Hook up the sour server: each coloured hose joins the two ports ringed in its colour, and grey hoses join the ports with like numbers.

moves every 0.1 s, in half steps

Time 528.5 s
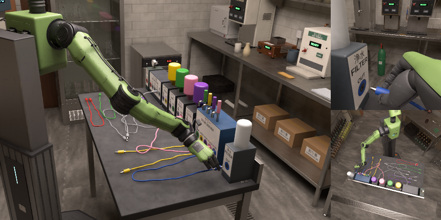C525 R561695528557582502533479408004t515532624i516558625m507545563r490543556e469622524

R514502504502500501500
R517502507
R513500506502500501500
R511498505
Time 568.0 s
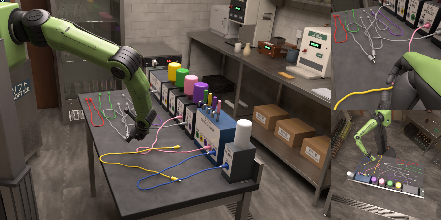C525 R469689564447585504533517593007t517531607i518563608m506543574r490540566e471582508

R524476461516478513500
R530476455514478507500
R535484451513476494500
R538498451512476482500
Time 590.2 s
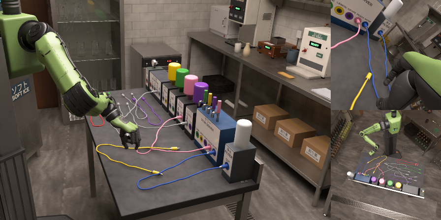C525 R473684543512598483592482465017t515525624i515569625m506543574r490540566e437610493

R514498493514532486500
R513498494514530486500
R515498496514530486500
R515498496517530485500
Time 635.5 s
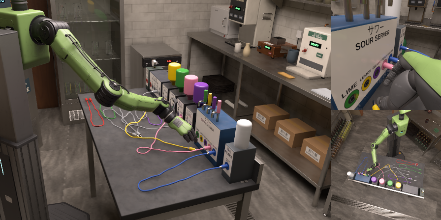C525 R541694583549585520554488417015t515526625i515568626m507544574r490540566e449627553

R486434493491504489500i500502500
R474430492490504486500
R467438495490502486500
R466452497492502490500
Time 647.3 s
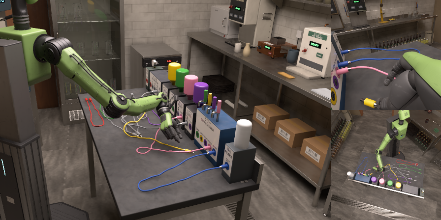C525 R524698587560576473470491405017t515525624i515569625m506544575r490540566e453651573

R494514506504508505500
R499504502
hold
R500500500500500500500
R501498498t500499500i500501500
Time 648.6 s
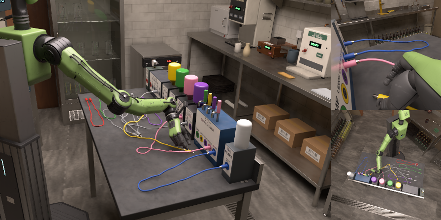C525 R535705583559578479469498405018t515524624i515570625m506544575r490540566e455650580

R500532500504498501500
R498526499504498501500
R498522499
R500516500503498499500
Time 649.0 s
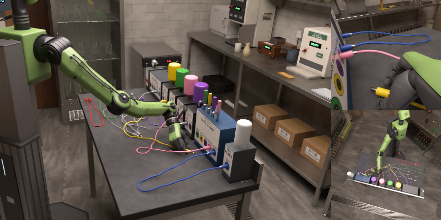C525 R535710583559579482470500405018t515524624i515570625m506544575r490540566e454651581

R500510500
hold
hold
Rt500504500i500496500
hold
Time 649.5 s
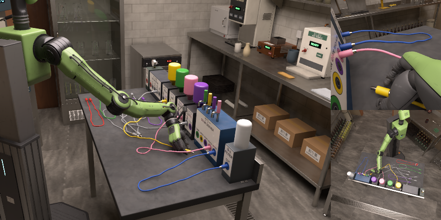C525 R535711583559578482470501404017t516524624i516569625m506544575r490540566e454651581

Rt499504500i499495500
R502502501t499504500i499495500
R502502501i500494500
Rt500504500i500493500
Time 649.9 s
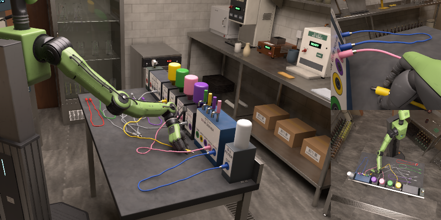C525 R535710583559578482470501404010t515530624i515564626m506544575r490540566e454651581

Rt500504500i501493500
Rt500504500i501493500
Rt500499500i500497499
Rt500507498i501491497m500500499r500500499
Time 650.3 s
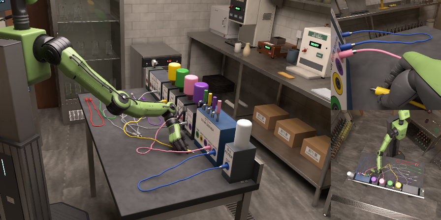C525 R535710583559578482470501404005t515531625i516560627m506544575r490540566e454651581

Rt501514495i502484494m500500497r500500497
Rt501520493i503481492
Rm500500497r500500497
Ri504481492m500500497r500500497
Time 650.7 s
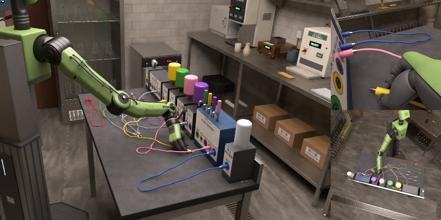C525 R535711583559578482471501404003t515533624i516557625m506544572r490540563e454651581

Rm500500497r500500497
Rm500500497r500500497
hold
R498498499t502518494m500500497r500501497
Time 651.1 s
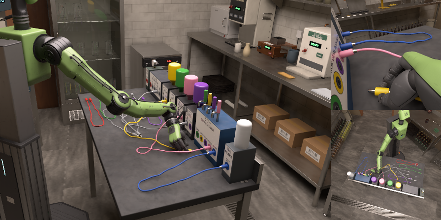C525 R535711583560578483471501404003t515533624i521557626m506544568r490540559e454651582

R496474492494500498500
R494446487486498496500t504516495i498484494m500500497r500501498
R497424483481492492500t505510497i496490496m501500497r500501499
R497416483479482488500i497491497r500501499
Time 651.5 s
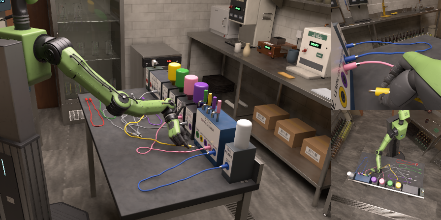C525 R535701581562575477473493404003t515533624i518558626m506544564r490542557e455649575

R498422489479476488500t504512497i500489496m500501498r500501499
R497434498481472490500t502514496i502487496r500501499
R493448507481468492500t501512497i502488496
R490458515484468494500t500509497i501491497
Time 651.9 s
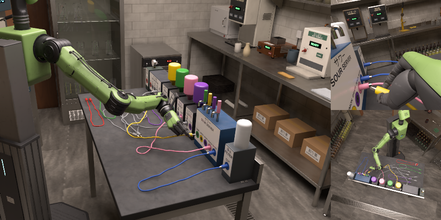C525 R534686580572566481493480402004t517533624i516558626m506545563r490543556e456641561

R489470517488472497500
R489480517491478499500
R493490510494488501500
R498496503497496501500
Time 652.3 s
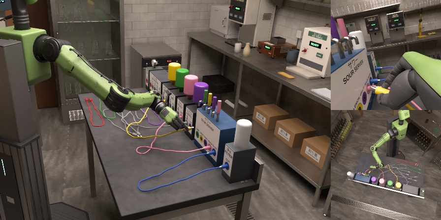C525 R532681584576564489508473404005t517532624i516558626m506545563r490543556e457635555

hold
hold
hold
R500490500e500490500
R500476500e500474500
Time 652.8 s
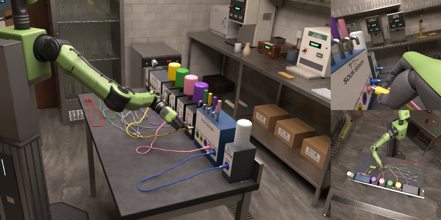C525 R532680584576564489509473404005t517532624i516558626m506545563r490543556e457634555

R498460499e501460498
R498450499e501454498
R498442499e503450499
R500446500e503452499
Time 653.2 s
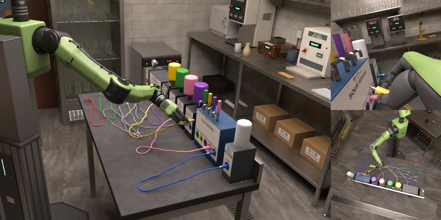C525 R532669584576564488508472404005t517532624i516558626m506545563r490543556e457624555

R500454500t499509497e500456500
R498462499e498458499
R498472499e497464498
R498486499
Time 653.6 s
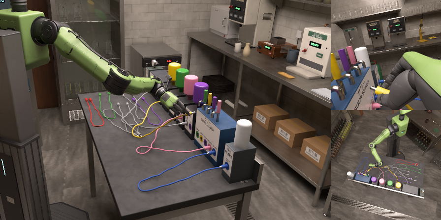C525 R532661584576564489509473404005t516532624i516558626m506545563r490543556e457615555

hold
hold
hold
hold
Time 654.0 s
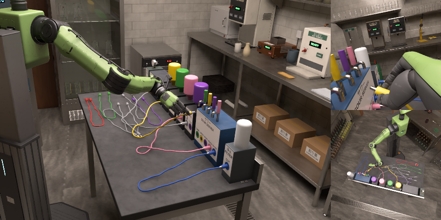C525 R532661584576564488509473404005t516532624i516558626m506545563r490543556e457615555

hold
hold
hold
hold
R502514501498492506500
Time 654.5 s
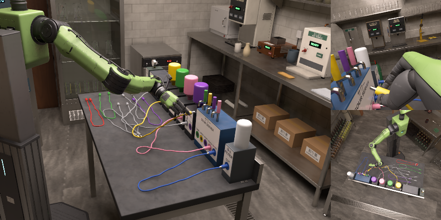C525 R532661584576565489509473404005t516532624i516558626m506545563r490543556e457615555

R504532505497486512500t500511498i502490497
R505550503497482519500
R508562503497478522500
R513574502499476523500t500512496i502489496
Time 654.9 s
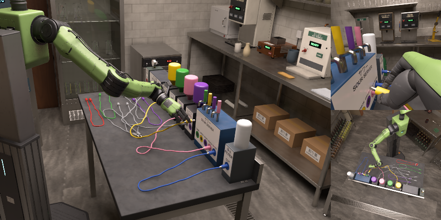C525 R534673585567574498527473408004t516532625i516558626m506545563r490543556e455618554

R519580500501478524500t500514495i502486495
R522580495503482521500t500516495i502484494
R524574492505484518500t500518494i502482493
R523560491506490513500t501520493i503481492
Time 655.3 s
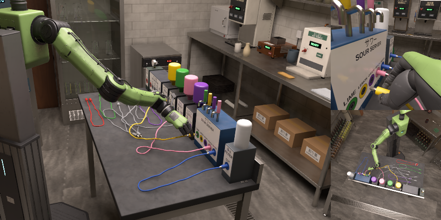C525 R538690584555583507543480412004t515533624i516558626m506545562r490543556e452624557

R517544489504494508500t502522492i504479491
R509524494
R501506498502500501500
Rt501515495i502485495
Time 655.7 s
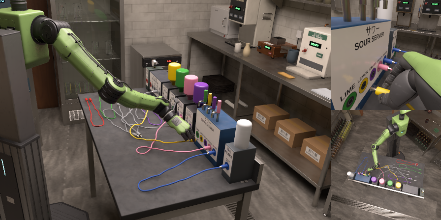C525 R540695583552585510544483412004t515533624i516558626m506545562r490543556e451627559

Rt500510497i501491497
hold
Rt501510497
hold
